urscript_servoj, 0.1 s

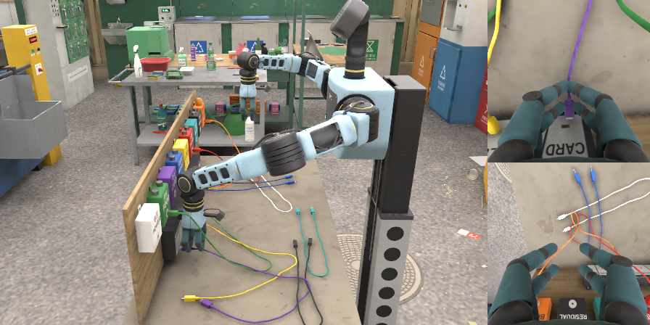R joints 96 79 -84 119 -84 99 130, 402 -326 1117, 2 0 -100, -1 100 0, 31, tips 19 -24 131, 19 23 131, -19 23 131, -19 -24 131. L joints 87 44 -114 76 -86 63 116, 540 284 899, 2 0 -100, 11 99 0, 0, tips 18 3 130, 19 -6 132, -19 -11 130, -19 14 131. Torso joints 786. Base. Camera 333 1379 1657, 5 -91 -40, -100 -5 -1
servoj([1.6703, 1.3751, -1.4668, 2.0773, -1.4675, 1.7232, 2.2749]) # right
rq_move(185) # right
set_thumb([0.019, -0.024, 0.131]) # right
set_index([0.019, 0.023, 0.131]) # right
set_middle([-0.019, 0.023, 0.131]) # right
set_ring([-0.019, -0.024, 0.131]) # right
servoj([1.5221, 0.7612, -1.9961, 1.3327, -1.5053, 1.0964, 2.0303]) # left
rq_move(255) # left
set_thumb([0.018, 0.003, 0.130]) # left
set_index([0.019, -0.006, 0.132]) # left
set_middle([-0.019, -0.011, 0.130]) # left
set_ring([-0.019, 0.014, 0.131]) # left
set_torso([0.786])
set_base([0.000, 0.000, 0.0000])

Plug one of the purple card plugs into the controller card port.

rq_move(184) # right
set_index([0.019, 0.024, 0.131]) # right
set_ring([-0.019, -0.023, 0.131]) # right
servoj([1.5291, 0.7624, -1.9920, 1.3357, -1.5013, 1.1084, 2.0300]) # left
set_thumb([0.019, -0.033, 0.099]) # left
set_index([0.019, 0.043, 0.077]) # left
set_middle([-0.019, 0.036, 0.082]) # left
set_ring([-0.019, -0.035, 0.083]) # left
set_base([0.000, 0.000, -0.0002])
